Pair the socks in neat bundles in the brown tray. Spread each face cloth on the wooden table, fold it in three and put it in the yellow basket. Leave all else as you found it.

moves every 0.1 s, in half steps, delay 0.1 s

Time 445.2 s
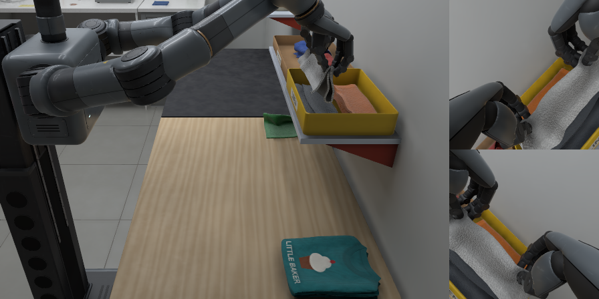C531 R563587479505600501599495516002t517542621i525560624m506561625r487555621e464570429 L564586519504600499402504520002t517459622i525441625m506441625r487449621e474585570

R496534501500500500500 L494536499500500500500
R496536501500500503500 L494536499
R496532501 L496532501500500503500
R494524499 L494524502
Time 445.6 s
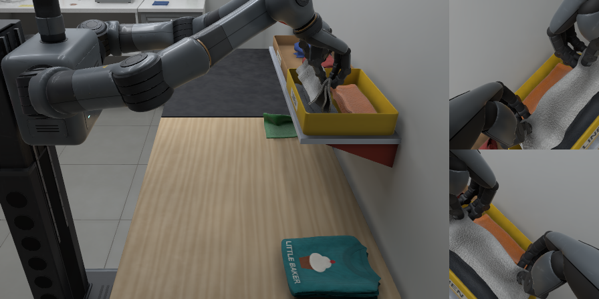C531 R562593479504600501599496515002t517542621i525560624m506561625r487555621e463573427 L563593519504600499402504520002t517459622i525441625m506441625r487449621e474589572

R494512499 L496512501
hold
hold
hold
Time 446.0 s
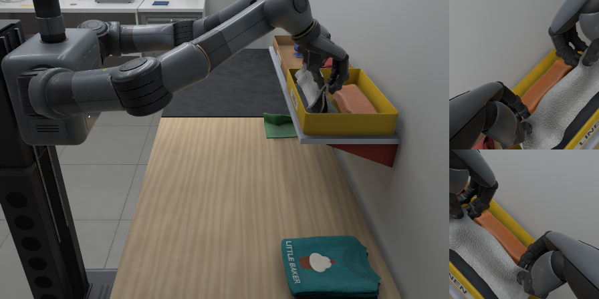C531 R562596479504600501599496515002t517542621i525560624m506561625r487555621e463574426 L562595519503600499402503520002t517459622i525441625m506441625r487449621e474592573

L498500501
R496502501500500503500 L496504501501500502500
R491506501499500506500 L490506500502500506500
R488512504499500508500 L487512499503500508500
R490516503499500508500 L488516501503498508500
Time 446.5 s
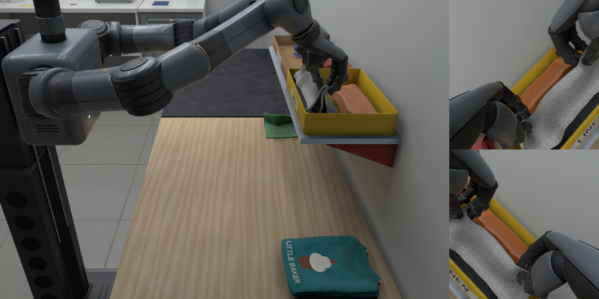C531 R561597479502600500599498515002t517542621i525560624m506561625r487555621e463574426 L561596519501600499402501520002t517459622i525441625m506441625r487449621e474592573

R496518501499500508500 L494520502502498506500
R500520500499500506500i498479491 L498520501502500506500
R507522500499500506500 L507520500501500504500
R513520501t504529485 L514520499500500503500
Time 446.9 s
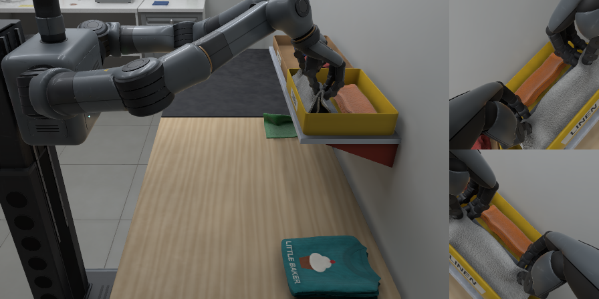C531 R560601479496600499599504515003t517542621i525560624m506561625r487555621e464576427 L560600520496600501402496519002t517459622i525441625m506441625r487449621e474593572

R517520500 L517520500
R519520499i498479491m500487494 L517520500
R522518499i498478491m500486494r500499500 L520518500
R523518501500500497500 L523518501
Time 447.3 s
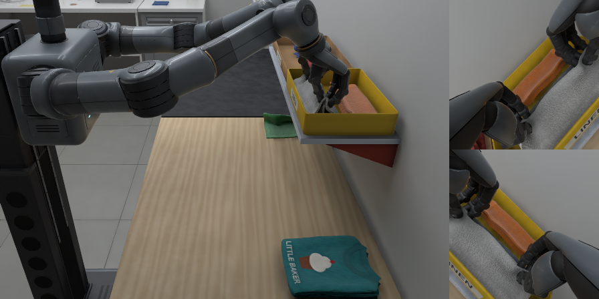C531 R563605479494600499599506515002t517542621i525560625m506561625r487555621e466577431 L564605520495600501402495519002t517459622i525441625m506441625r487449621e474593570

R522516499 L523516501500500497500
R520514500499500496500t505530484r500499500 L522514499499500496500
R517512500501500494500i498478490 L517512500499500496500
R514512499501500494500 L514510499498500494500
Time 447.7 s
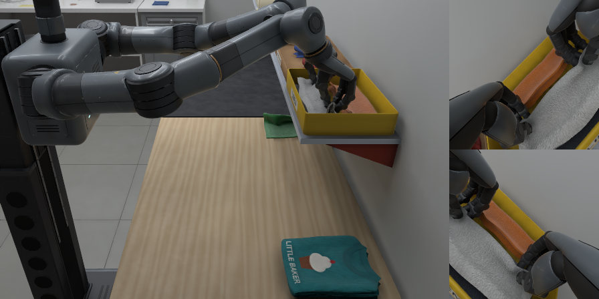C531 R568609479497600499599503515002t517542621i525560625m506561625r487554621e468579433 L569608520497600501402497519002t517459622i525441625m506441625r487449621e474593567

R512508499 L512508499
R508506501500500497500 L507506500499500496500
R506502501500500497500 L506504501
R502502499
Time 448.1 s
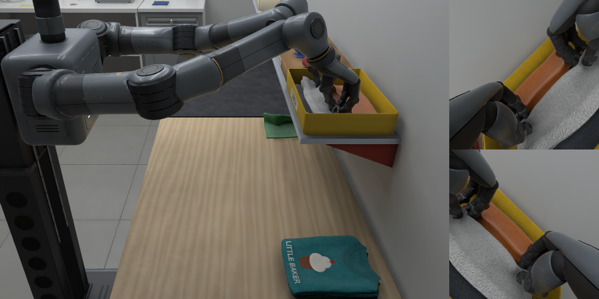C531 R570610479499600500599501515002t517542621i525560625m506561625r487554621e468580433 L571609519500600500402500519002t517459622i525441625m506441625r487449621e474593567

hold
hold
R503500500500500497500
L503502500499500498500
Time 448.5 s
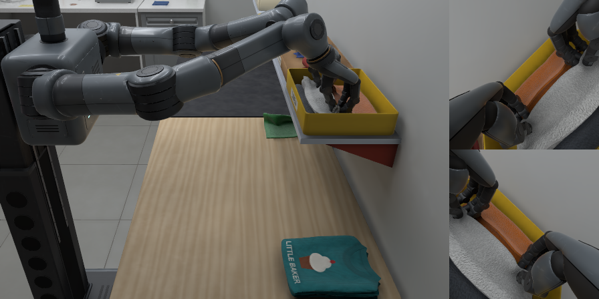C531 R570610479500600500599500515002t517542621i525560625m506561625r487554621e468580433 L571609519500600500402500519002t517459622i525441625m506441625r487449621e474594567

R504500499502500496500t503522490i499482493m500488495r500501500 L504502499499500496500t503476489i498518492m500511495r500498500
R504500499501500494500t501505498i499493497m500495497r500505500e497496492 L504502499498500494500t501493498i499508497m500504498r499494500
R506500498500500493500t500492502i500500499m500499499r499507500 L506502501498500494500t500506501i500499499m500498499r499491500
R507498500501500494500t500491502 L506500501500502493500t500507502m500499499
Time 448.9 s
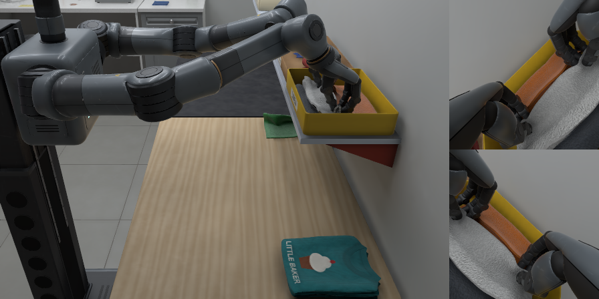C531 R571610479503600500599497515004t517541622i525560625m506561625r487556621e467580431 L572609519503600499402503519004t517460622i525440625m506441626r487446621e474595568

R507498500503500493500t499488502i500503500m500502499r499506500 L506498501500502493500t500511501i500496499m500496498r499492500
R504498499503500493500t499491501r500503500 L506500501498500494500t500508501i500498500m500498499r500496500
R503498498501500494500t499490500i500505501m500505500r500505500 L506498501t500511500i501495500m500495500r500494500
R503496500501500494500i500502500m500503500r500502500 L504496499499500496500m500497501r500497500
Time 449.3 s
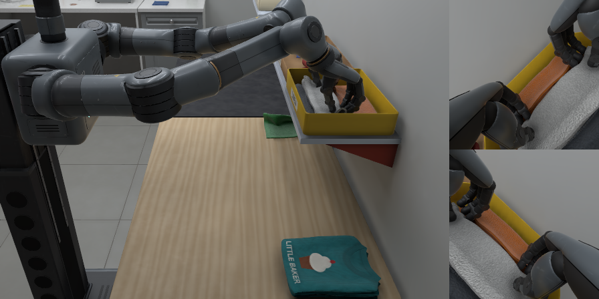C531 R573610479508600502599492515017t517529624i525563624m506563624r486563621e467581430 L573609519508600498402508520016t517469623i525437624m506437624r486437621e474596570

R503496500501500494500t500492499i500505500m500505500r500505500 L504496499498500494500t499510500i500495500m500495500r500495500
R504494499501500494500t500494500m500503500 L503496500498500494500t499508500m500497500
R506490501501500494500 L503492500498500494500
R503486500501500494500t500500501i500501500 L504488499498500494500
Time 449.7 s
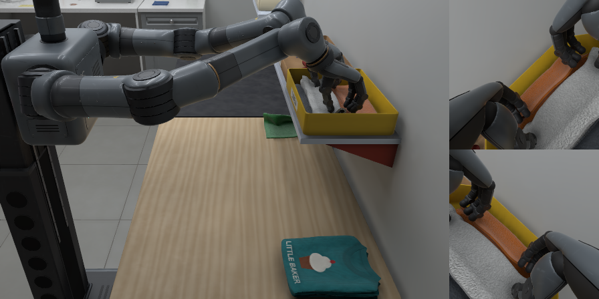C531 R574609478512599502598488515029t517522623i525567625m506567624r486567621e466581429 L574608519511599498403511520029t517478623i525432624m506433624r486433621e474597570

R503480500501500494500t500504500 L504482499499500496500t500501500
R503476500t500505500 L503476500499500496500t500498500
R500472500t500504500 L500472500500500497500t500495500
R496472501 L496470501t500495500
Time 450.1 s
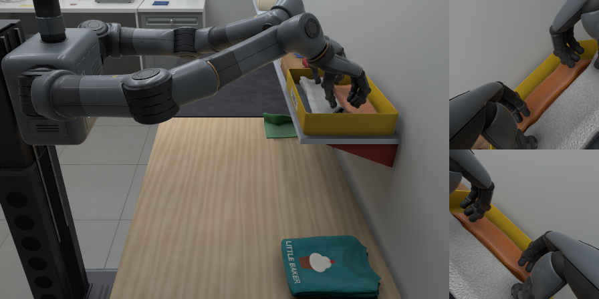C531 R575605478515599503598485514029t517523624i525568625m506568624r486568621e466580429 L575605519515599497403515519032t516480623i525432624m506432624r486432621e474596571

R490468500 L490466500t500496500
R487464499t500499500i500501500m500502500r500502500 L488464501501500502500t500499500i500499500m500498500r500498500
R487468499498500501500 L488468501
R488478501 L490476500500500503500
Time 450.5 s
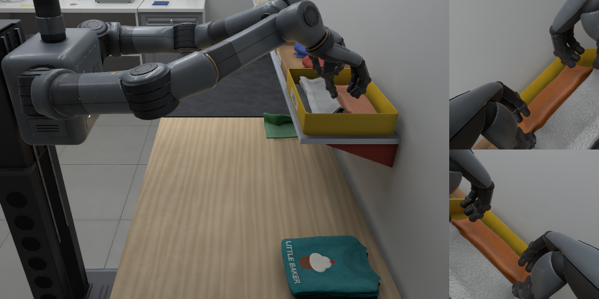C531 R573598478515599503598485514028t517525624i525569625m506569624r485569621e466577429 L573597519514599497403515519028t517475623i525431624m506431624r485431621e474592570

R494488502500500503500i500501500 L493488500
hold
hold
hold
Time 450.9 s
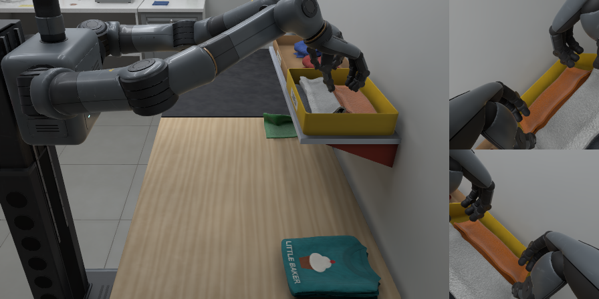C531 R572595479513599502598486515029t517524624i526569625m506570624r485570621e466576430 L572595519513599497403514519029t517476623i526431624m506430624r485430621e474591570

R492492499 L493490500
R482482499 L483480500
R467472499e484484477 L470472502
R456472500e478482469 L458470503502498499500
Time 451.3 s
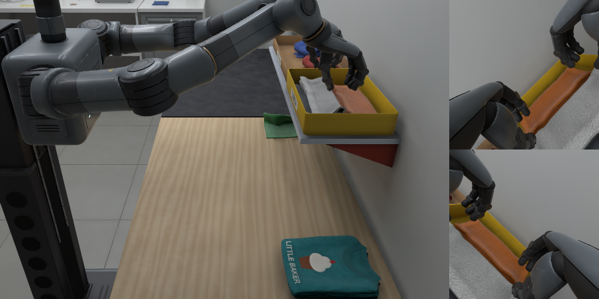C531 R569593479513599502598486515029t517524624i526570625m506570624r485570621e464574427 L570592520513599497403514519029t517476623i526431624m506430624r485430621e474591572

R448480500 L448478506
R444490501500500500500 L443488507
R436498500 L435498513500500503500
R427502498500502503500 L426502517501502504500
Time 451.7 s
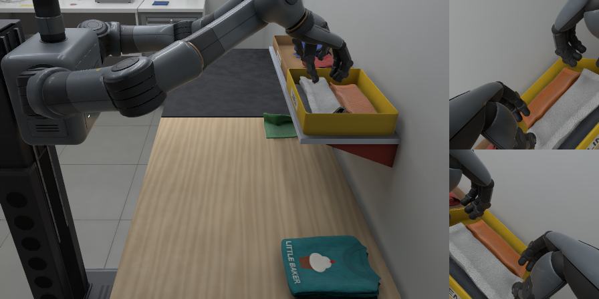C531 R558589479514599502598486514029t517524624i526570625m506570624r485570621e458573418 L559588521514599498403515519029t516476623i526431624m506430624r485430621e473596580

R420504499499502506500 L416504524501502504500e489526553
R417506498 L414504528501502504500
R417508498499500506500 L417506533500502507500
R424508498499502506500e462490468 L426508534
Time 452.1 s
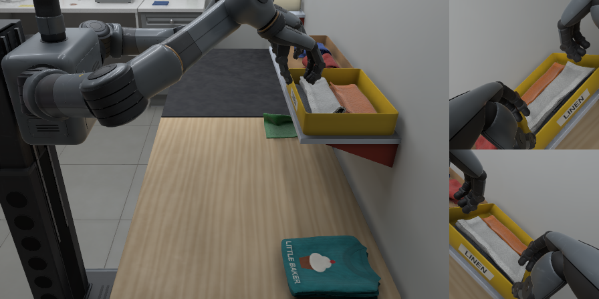C531 R541590478512599502598488513029t517524624i526570625m506570624r485570621e450572409 L541589526512599498403513520029t516476623i526431624m506430624r485430621e470602591

R436512497499502506500e463488473 L439510535502502506500
R445514496e468494476 L453514537502502506500
R451524491501500504500 L463526541e474510553
R457538485501502504500 L469540545501502504500e465510565
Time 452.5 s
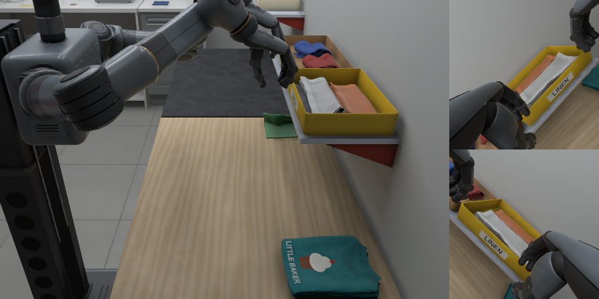C531 R527593477510599501599490513029t517524624i526570625m506570624r485570621e442571403 L529592534509600498403509521029t516476623i526431624m506430624r485430621e465607601

R460552479501502504500 L472554550501502504500
R464562474500502503500 L473566554501502504500
R466572470500502503500 L475576558501502504500
R468578469500502503500 L477582561
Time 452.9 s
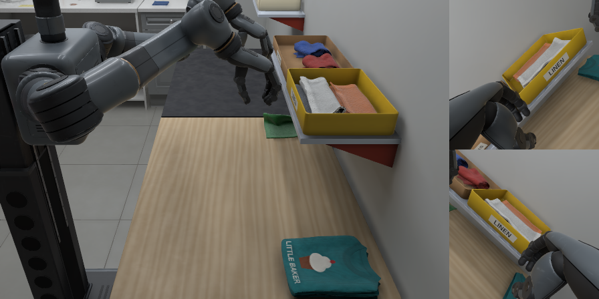C531 R520603473508600501599492511029t517524624i526570625m506570624r485570621e436573398 L523602543507600499403507522029t516476623i526431624m506430624r485430621e458612610

R469580468 L482586560500502503500
R471580467500502503500 L485586561501502504500
R474574467 L489584560
R476568470 L494580556
